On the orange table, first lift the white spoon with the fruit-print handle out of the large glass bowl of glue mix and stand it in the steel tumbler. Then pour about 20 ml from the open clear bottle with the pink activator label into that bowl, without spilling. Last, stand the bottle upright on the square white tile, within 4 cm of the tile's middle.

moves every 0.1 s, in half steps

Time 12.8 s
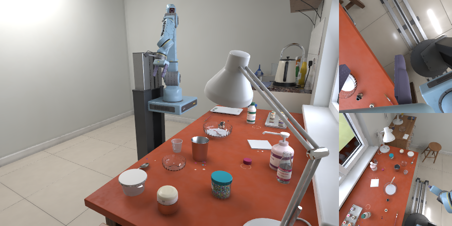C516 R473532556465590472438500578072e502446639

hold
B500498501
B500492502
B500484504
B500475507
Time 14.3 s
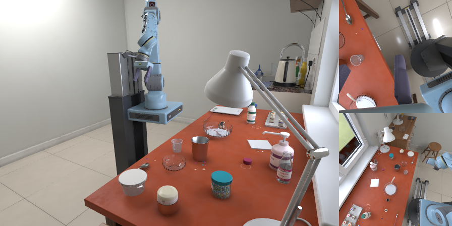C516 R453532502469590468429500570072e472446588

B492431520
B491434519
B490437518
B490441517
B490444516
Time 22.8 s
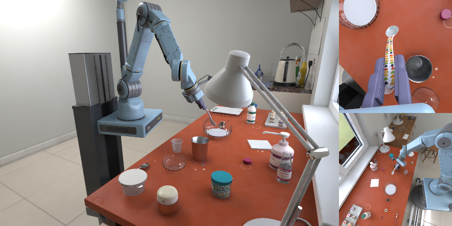C516 R532559463550584519543495410013e475460501

R463470439493520517500
R477482461495514510500
R489492480497506505500
hold
hold
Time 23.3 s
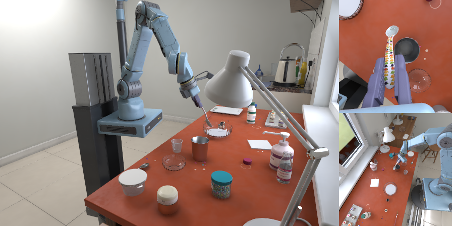C516 R527555456546588513536495407013e474458503

hold
R500500500
hold
R494500494499504503500
R480502484496510508500
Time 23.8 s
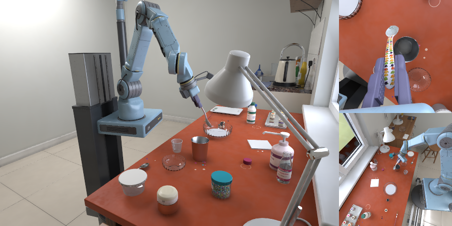C516 R526555455545589511534494406013e474458503

R464506468494516515500
R451512455492522520500
R456534458493520517500
R477564476495512510500
R494582489497506505500
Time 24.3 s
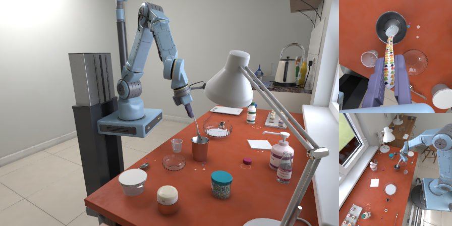C516 R518565446534594500521493402013e477460501

R502586499
R503574501
R504554501
R503536501
R501526502
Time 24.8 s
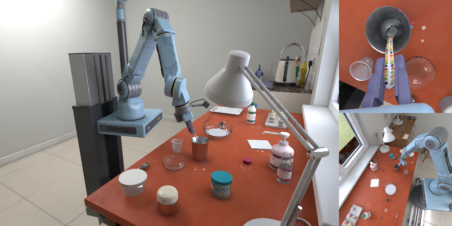C516 R518581446534594500520493402013e483468492

R500516500
R500506500
R500500500500500500517
hold
hold
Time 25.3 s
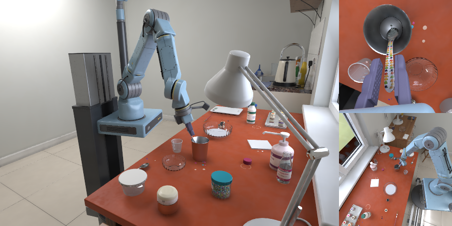C516 R518583446534594500520493402025e484469490

hold
hold
hold
hold
hold
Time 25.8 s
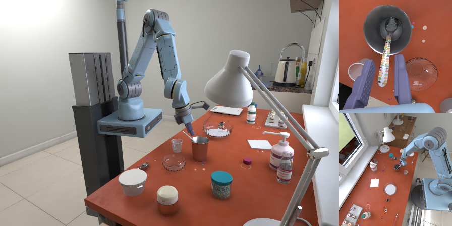C516 R518583446534594500520493402030e484469490

R501480496500500500506
R505456490499500498530
R523438480499506492500
R542438469499512485500
R571466453497518478500
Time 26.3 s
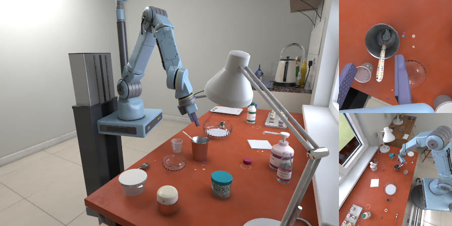C516 R525570440541591497514491401060e482466495

R594498439494526468500
R604520434494528464500e512544441
R602522434496528463500
R595522437497528465500
R592524440497526465500e513558437
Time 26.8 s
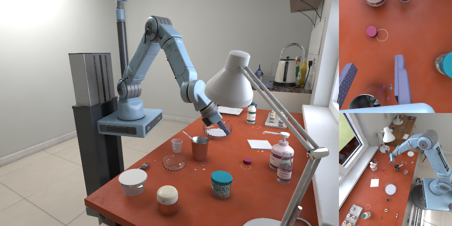C516 R552574423565574480485487402060e486477482

R586528442499524465500
R585532440501524464500
R588536441501524464500
R589536439500524462500
R575532447499520466500
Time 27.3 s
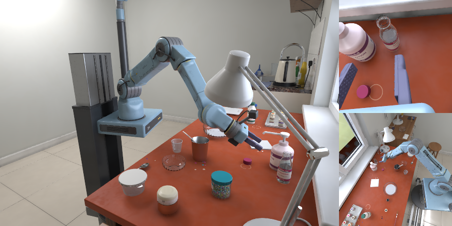C516 R575582407579550465462497408060e497498470

R554526461498516475500
R532516477499510484500
R514508491
hold
hold
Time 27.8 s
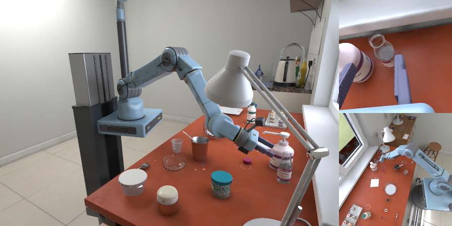C516 R581585403582541460456500410060e503508469

hold
hold
R513516494500492500494
R528530489500484500491
R539544485500476500500
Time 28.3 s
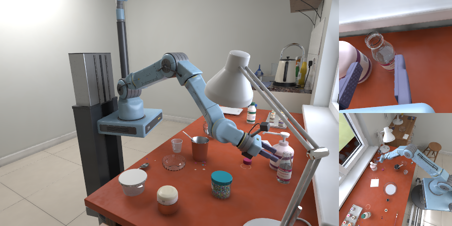C516 R585589401585542467464500407051e502513466

R546544485499470498500
R546542485500474500500e512596479
R543532490500482500500e523582501
R538520500500488500500e522562508
R525514500e512540504
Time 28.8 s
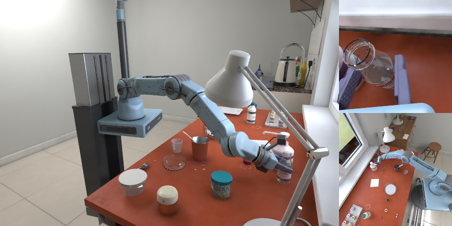C516 R597598399589542483481500402051e506535462

R515506499
hold
hold
R500500500500500500488
hold
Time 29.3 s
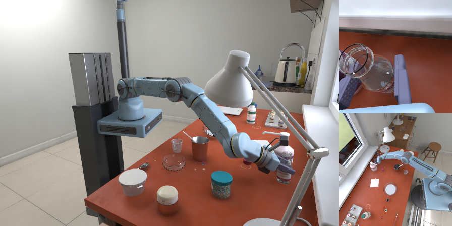C516 R598599399589542483481500402048e506538462

hold
hold
R498500501500500500494
hold
hold
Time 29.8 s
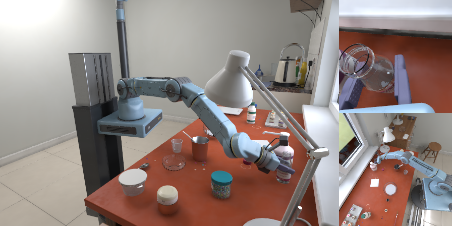C516 R598599399589542483481500402041e506538462

hold
R484488501500502500500
R465476508500504500500
R449466523499504503500
R441466543498502507500
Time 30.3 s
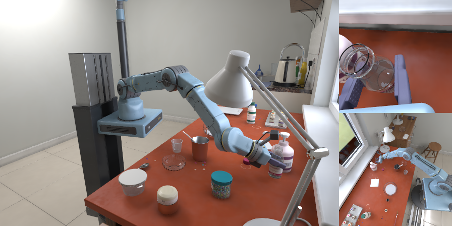C516 R591595401589542481479499402041e503526461

R439468565498494513500
R446476584497486518500
R449484593498484520500
R448482597498484520500
R449482595498484520500
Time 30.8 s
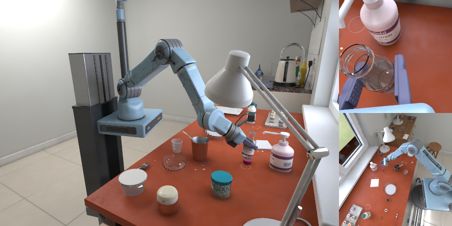C516 R574588425582556489491494401041e497500469

R449484595496482520500
R450486597496482520500
R451486599496482520500
R453488600497480522500
R456492601496478525500
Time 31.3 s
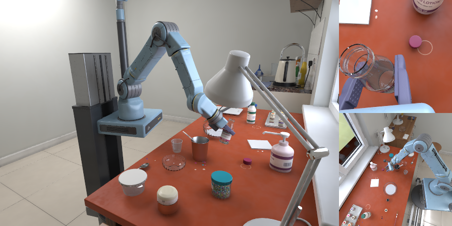C516 R561584452571571500509490401041e493482482

R461496604496478527500
R463498605497478528500
R466502606496476531500
R470504605494474532500
R474508606494472532500
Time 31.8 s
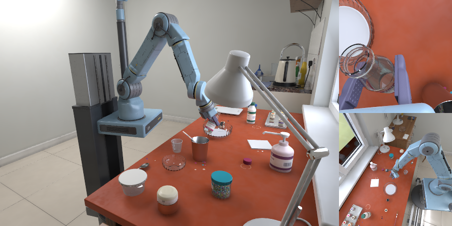C516 R552584480548587509533491406041e493471498

R477508601494474532500
R482508580496480527500
R488506559496486520500
R493504530497492511500
hold
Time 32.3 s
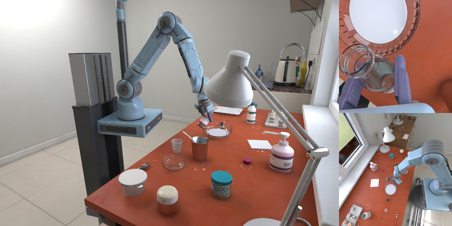C516 R548586496531594512547496412041e499468514

hold
hold
hold
hold
R500504500497500505500
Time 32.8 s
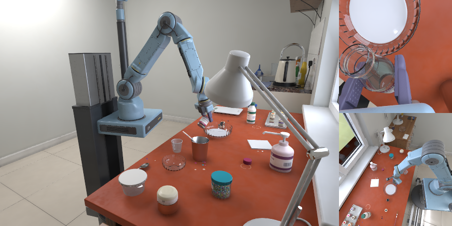C516 R548586496531594512547496412041e499468515

R500506500494500513500
R500508500489500518500
R498510501486500522500
R497514499485500524500
R499514498482500529500
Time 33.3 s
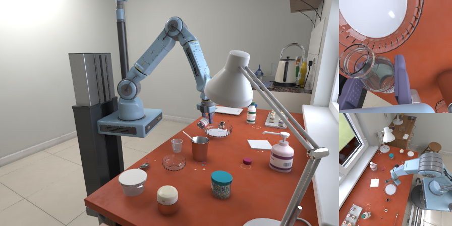C516 R548588496515599503548495412041e507472528

R497516497481500532500
R495518497479500532500
R492516494481500532500
R494516496481500532500
R497514497484500527500
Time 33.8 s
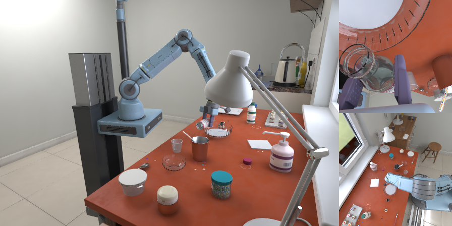C516 R547593495486598486549495413041e519485548

R497512499486500522500
R497506499492500513500
R498504501496500508500
R497502499497500505500
hold
